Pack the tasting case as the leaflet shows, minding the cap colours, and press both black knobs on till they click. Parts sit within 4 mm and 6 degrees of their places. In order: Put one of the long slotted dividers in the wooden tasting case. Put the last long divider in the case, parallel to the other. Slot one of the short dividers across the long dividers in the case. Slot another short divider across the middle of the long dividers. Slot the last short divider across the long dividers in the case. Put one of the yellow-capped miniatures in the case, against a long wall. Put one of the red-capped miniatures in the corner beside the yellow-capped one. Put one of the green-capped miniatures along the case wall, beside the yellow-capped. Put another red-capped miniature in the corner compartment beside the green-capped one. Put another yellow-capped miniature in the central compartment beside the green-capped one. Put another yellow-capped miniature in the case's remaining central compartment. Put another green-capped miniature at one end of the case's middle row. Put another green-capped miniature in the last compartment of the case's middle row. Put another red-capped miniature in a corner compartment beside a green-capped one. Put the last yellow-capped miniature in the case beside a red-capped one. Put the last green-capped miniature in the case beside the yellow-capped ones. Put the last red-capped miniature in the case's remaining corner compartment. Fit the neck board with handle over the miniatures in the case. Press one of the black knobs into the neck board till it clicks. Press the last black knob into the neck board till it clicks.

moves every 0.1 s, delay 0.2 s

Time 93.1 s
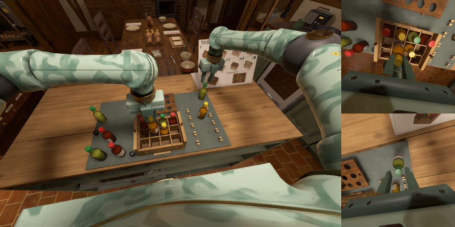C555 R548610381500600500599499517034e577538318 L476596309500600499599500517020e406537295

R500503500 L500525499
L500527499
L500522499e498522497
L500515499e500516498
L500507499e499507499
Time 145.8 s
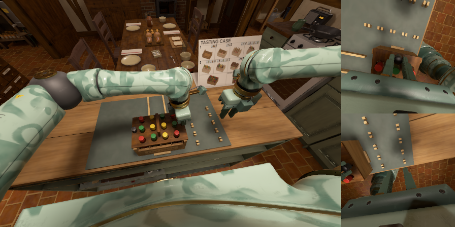C555 R553597315500600500599500517027e617524288 L509607315517598503517500401021e429549300

hold
hold
L499501500
L499504500
L500507500
L500508499
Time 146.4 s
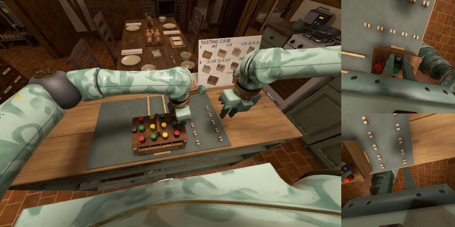C555 R553597315500600500599500517027e617524289 L509607315517598503517500401021e429549300

hold
hold
L500505499
L500502499
L500499499
L500497499
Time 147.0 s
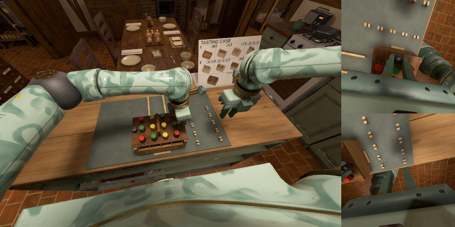C555 R553597315500600500599500517027e617524289 L509607315517598504517501401021e429549300

hold
L500498500
hold
hold
L500502500
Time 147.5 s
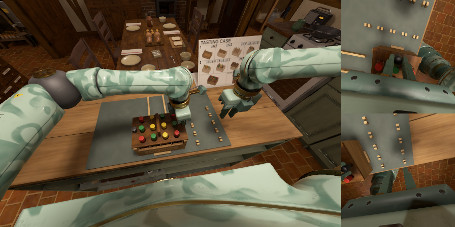C555 R553597315500600500599500517027e617524289 L509606315517598503517500401021e429548300

L500504499
L500507499
L500508499
hold
hold
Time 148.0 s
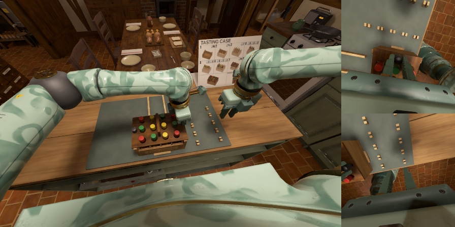C555 R553597315500600500599500517027e618524289 L509607315518598504517501401021e429549300

L500505499
L500502499
L500499499
L500497499
hold
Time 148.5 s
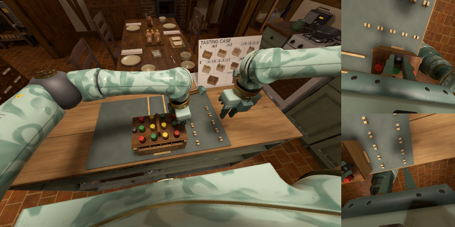C555 R553597315500600500599500517027e617524288 L509607315517598503517500401021e429549300

hold
hold
L499502500
L499504500
L500506500
L500508499
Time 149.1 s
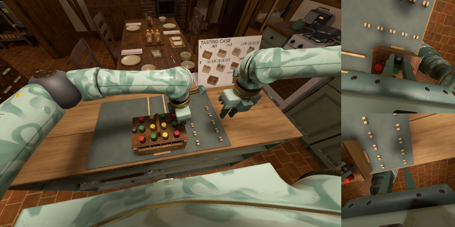C555 R553597315500600500599500517027e617524288 L509607315517598503517500401021e429549300

hold
L500509499
hold
hold
L500505499
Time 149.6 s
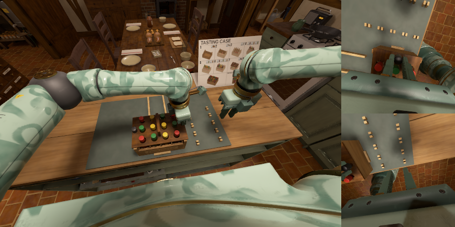C555 R553597315500600500599500517027e617524289 L509607315518598504517501401021e429549300

L500502499
L500499499
L500497499
hold
L500498500
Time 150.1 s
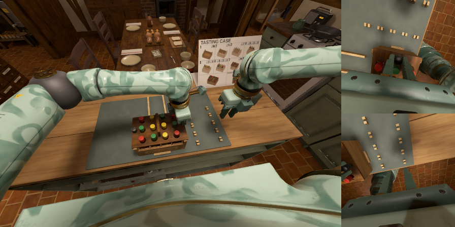C555 R553597315500600500599500517027e617524288 L509607315517598503517500401021e429548300

hold
hold
L500502500
L500504500
L500506499
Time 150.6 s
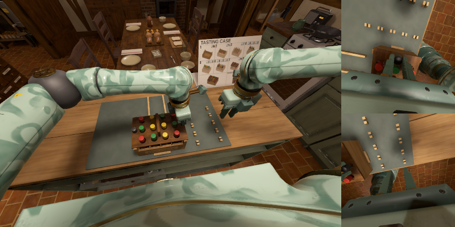C555 R553597315500600500599500517027e617524288 L509606315517598503517500401021e429548300

L499508499
hold
hold
hold
L499505499
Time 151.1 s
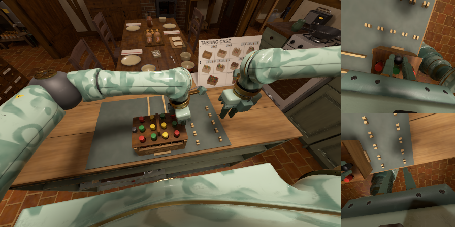C555 R553597315500600500599500517027e617524289 L509607315518598504517501401021e429549300

L499502499
L499499499
L499497499
hold
hold
L501499500
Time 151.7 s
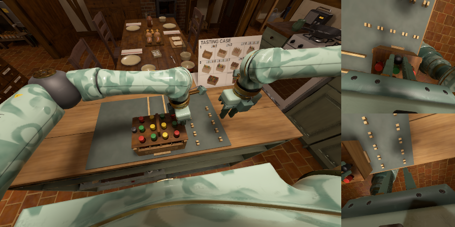C555 R553597315500600500599500517027e617524288 L509607315517598503517500401021e429548300

hold
hold
L499502500
L499504499
L500507499
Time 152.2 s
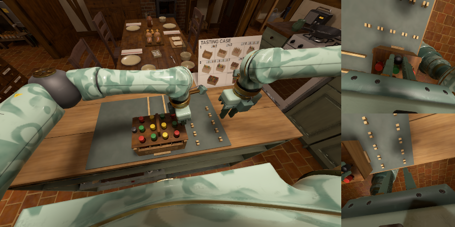C555 R553597315500600500599500517027e617524289 L509607315517598503517500401021e429548300

L500507499
L500505500
hold
hold
L501505500
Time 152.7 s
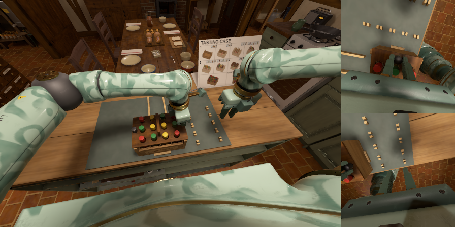C555 R553597315500600500599500517027e617524289 L509609315517598503517500401021e429550299

L501511500
L501513500
L501513501
L501514501
L501513501
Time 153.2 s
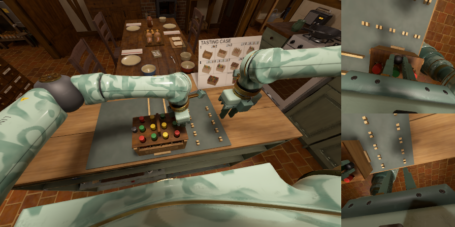C555 R553597315500600500599500517027e618524289 L509611316518598504517501401021e429552300

L502507501
L502502500e502504500
L502501500
hold
hold
